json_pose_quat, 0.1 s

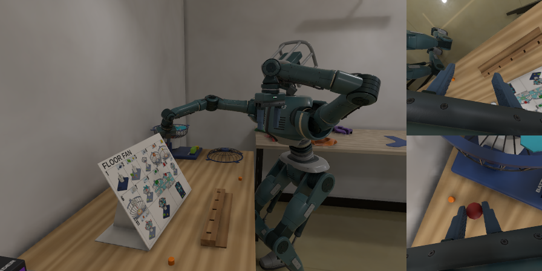R 633 -358 114, 4 -42 -91, -100 -9 0, 28. L 369 301 331, 0 -1 -100, 99 16 0, 68. Base. Camera 914 1059 507, -34 -91 -23, -94 35 0
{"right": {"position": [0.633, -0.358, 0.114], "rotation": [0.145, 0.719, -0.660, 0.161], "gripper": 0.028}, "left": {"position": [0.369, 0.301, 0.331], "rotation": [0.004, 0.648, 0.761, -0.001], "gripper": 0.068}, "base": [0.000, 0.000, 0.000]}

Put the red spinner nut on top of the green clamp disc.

{"right": {"position": [0.632, -0.359, 0.172], "rotation": [0.147, 0.719, -0.660, 0.161], "gripper": 0.000}}
